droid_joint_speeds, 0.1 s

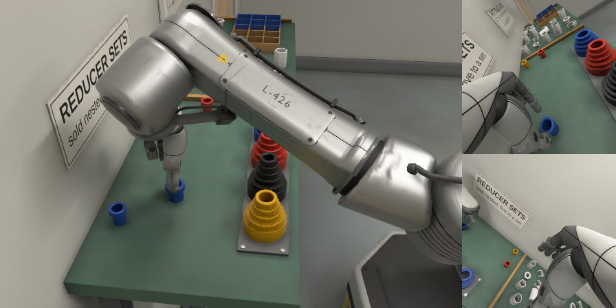R joints 106 51 -60 100 -99 97 -109, 557 -44 315, 0 0 -100, 100 0 0, 104, tips 9 -10 133, 25 112 135, 7 113 135, -11 113 131. L joints 60 46 -32 76 94 -87 -46, 729 247 55, 0 0 -100, -17 99 0, 23, tips 14 -24 134, 16 -78 135, 7 -47 80, -11 -43 71. Torso joints 651. Camera 632 741 469, 2 -79 -61, -100 -2 0

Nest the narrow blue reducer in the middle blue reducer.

[0.00, 0.00, 0.00, -0.01, 0.00, 0.00, 0.00, 0.00, 0.000, 0.000, 0.000, 0.000, 0.000, 0.000, 0.000, 0.000, 0.000, 0.000, 0.000, 0.000, -0.05, -0.06, -0.03, -0.07, -0.05, 0.06, -0.08, 0.78, 0.000, 0.000, 0.000, 0.000, 0.000, 0.000, 0.000, 0.000, 0.000, 0.000, 0.000, 0.000, -0.001]
